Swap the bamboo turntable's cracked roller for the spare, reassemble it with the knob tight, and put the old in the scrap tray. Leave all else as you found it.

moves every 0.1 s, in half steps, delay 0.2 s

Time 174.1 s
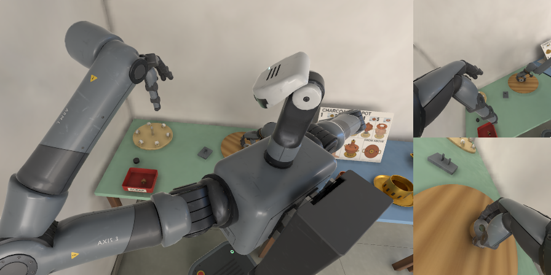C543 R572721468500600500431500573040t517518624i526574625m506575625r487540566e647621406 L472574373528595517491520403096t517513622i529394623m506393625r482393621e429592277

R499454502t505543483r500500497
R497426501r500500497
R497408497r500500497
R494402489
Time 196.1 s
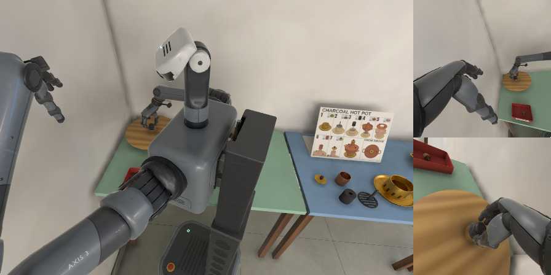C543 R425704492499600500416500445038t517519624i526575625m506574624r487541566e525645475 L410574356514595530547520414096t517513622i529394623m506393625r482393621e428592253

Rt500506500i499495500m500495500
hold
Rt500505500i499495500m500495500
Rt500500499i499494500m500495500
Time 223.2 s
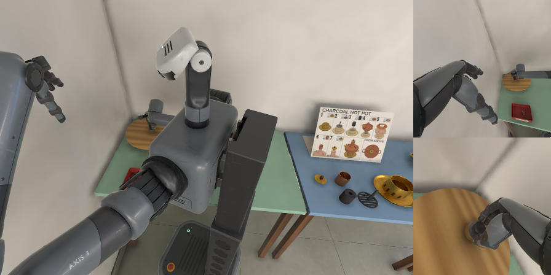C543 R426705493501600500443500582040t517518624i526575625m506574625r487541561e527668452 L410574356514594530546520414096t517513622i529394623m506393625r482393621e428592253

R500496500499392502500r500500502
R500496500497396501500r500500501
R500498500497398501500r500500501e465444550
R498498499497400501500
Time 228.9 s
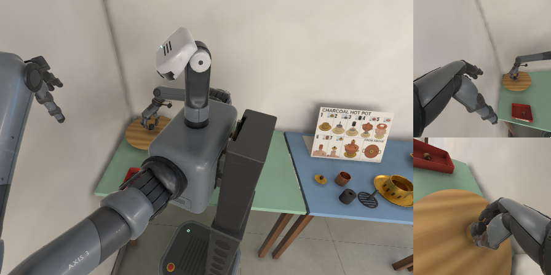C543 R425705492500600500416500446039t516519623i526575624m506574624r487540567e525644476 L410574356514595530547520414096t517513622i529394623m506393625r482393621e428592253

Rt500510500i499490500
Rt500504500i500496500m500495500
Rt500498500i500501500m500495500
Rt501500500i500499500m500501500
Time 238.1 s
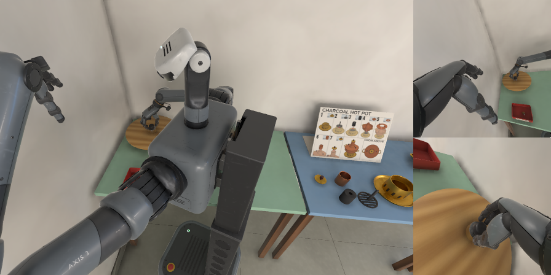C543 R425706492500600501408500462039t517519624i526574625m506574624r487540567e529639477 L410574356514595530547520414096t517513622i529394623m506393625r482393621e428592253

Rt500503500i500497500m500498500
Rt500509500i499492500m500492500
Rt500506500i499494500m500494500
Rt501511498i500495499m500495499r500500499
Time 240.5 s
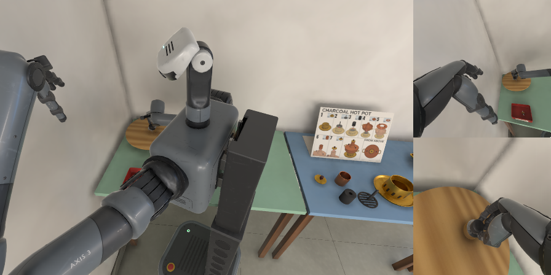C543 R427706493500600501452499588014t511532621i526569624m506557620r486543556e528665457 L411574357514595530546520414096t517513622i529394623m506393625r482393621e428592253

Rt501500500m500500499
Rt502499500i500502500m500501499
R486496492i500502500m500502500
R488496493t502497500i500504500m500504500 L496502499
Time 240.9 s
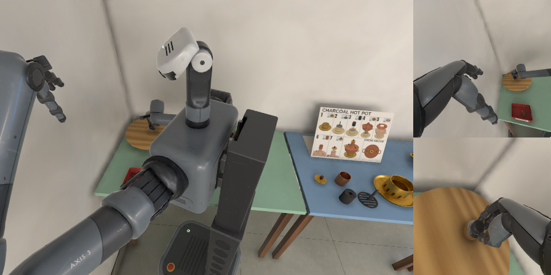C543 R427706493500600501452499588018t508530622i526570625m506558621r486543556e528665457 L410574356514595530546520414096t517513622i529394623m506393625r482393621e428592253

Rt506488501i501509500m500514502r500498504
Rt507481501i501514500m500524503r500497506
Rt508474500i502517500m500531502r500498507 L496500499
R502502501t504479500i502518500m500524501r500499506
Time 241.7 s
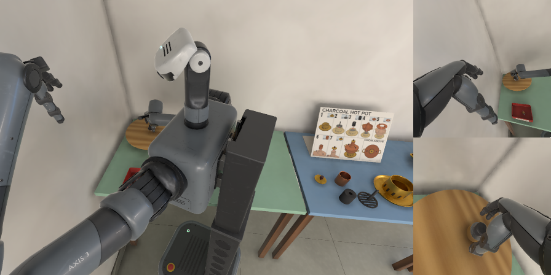C543 R425706492500600500451500587082t517498623i528598625m506596624r487540565e527665457 L410574356514595530547520414096t517513622i529394623m506393625r482393621e428591252

R498500499 L498500499
R498500499
L501500498
R498500499
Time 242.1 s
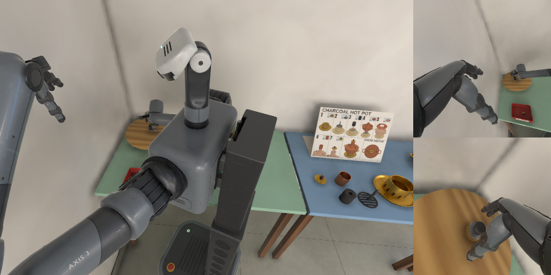C543 R425705493500600500451500587096t517487622i529606624m506607624r487540567e527665457 L410574356514594530547520414096t517513622i529394623m506393625r482393621e428591253

L501500498
hold
hold
R500498500
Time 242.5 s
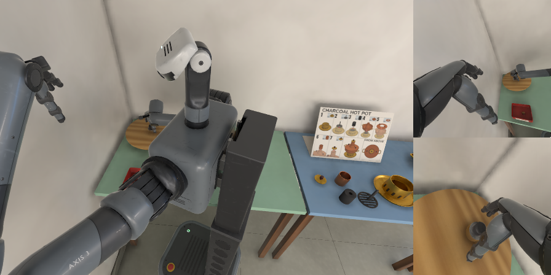C543 R425705492500600500451500587096t517487622i529606623m506607625r487540567e527665457 L410574356514595530547520414096t517513622i529394623m506393625r482393621e428592253

R500482500
R501462498
R507442494500494500500
R513428488500486500500
R521430480498476499500
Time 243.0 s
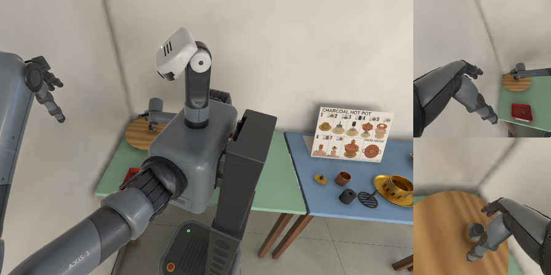C543 R425702492500600501451499587096t517487622i529606623m506607625r487540567e527665458 L410574356514595530547520414096t517513622i529394623m506393625r482393621e428592253

R528440474498468499500
R530448473500464500500e550468514
R531450472500464500500e549466511
R531452472498464499500
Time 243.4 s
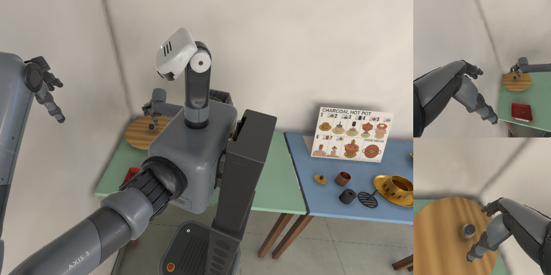C543 R429687488500600500437500578096t517487622i529606623m506607625r487540567e533661460 L410574356514594530547520414096t517513622i529394623m506393625r482393621e428592253

R528454474498466499500
R521462480500474500500
R517474485500482500500
R509486493500490500500
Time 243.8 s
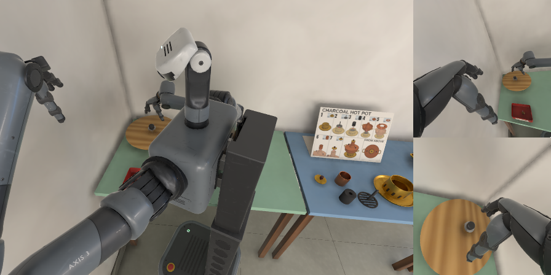C543 R436677483500600500419500558096t517487622i529606623m506607625r487540567e543654462 L410574356514595530547520414096t517513622i529394623m506393625r482393621e428592253

hold
R500500500
hold
hold
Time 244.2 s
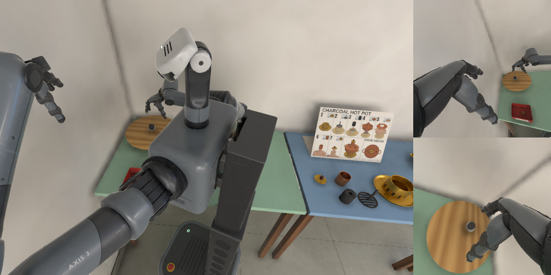C543 R438673481499600501414499551096t517487622i529606623m506607625r487540567e546652462 L410574356514595530547520414096t517513622i529394623m506393625r482393621e428592253

hold
hold
hold
hold
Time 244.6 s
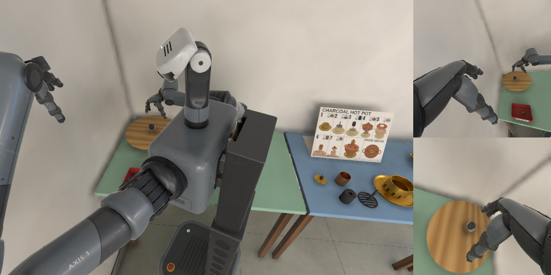C543 R438673481499600501414499551096t517487622i529606623m506607625r487540567e546652462 L410574356514595530547520414096t517513622i529394623m506393625r482393621e428592253

hold
hold
hold
hold
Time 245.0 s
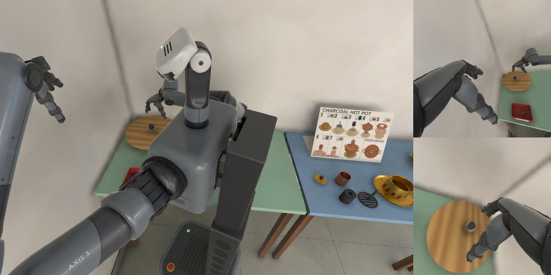C543 R438673481499600500414499551096t517487622i529606623m506607625r487540567e546652462 L410574356514595530547520414096t517513622i529394623m506393625r482393621e428592253

done
